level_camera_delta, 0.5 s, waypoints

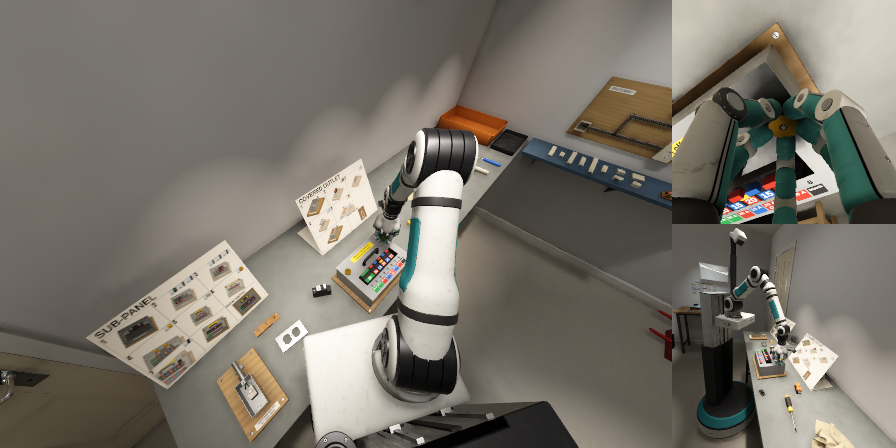R 213 808 589, -1 100 0, 74 0 -68, 19, tips 0 -17 145, 15 -8 145, 13 12 145, -9 16 145, -18 -3 145. Base. Camera 921, 0 77 64, 100 0 0

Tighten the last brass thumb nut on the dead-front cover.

R500498499500517500485t501518489i479518483m474488483r508474483l529492482 B500500500
